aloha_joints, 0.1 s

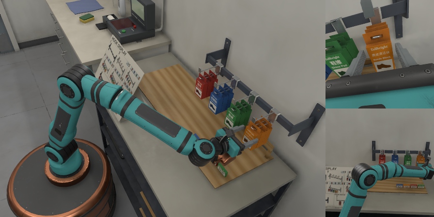R joints 70 19 88 98 55 71, 542 -789 225, 96 -26 -7, -26 -96 0, 69. Base. Camera -208 -1056 1031, 51 51 -69, 72 -69 3
[1.221, 0.332, 1.544, 1.706, 0.964, 1.241, 0.63, 0.000, 0.000, 0.000]

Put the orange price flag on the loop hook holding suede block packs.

[1.250, 0.295, 1.566, 1.531, 0.985, 1.242, 0.63, 0.000, 0.000, 0.000]
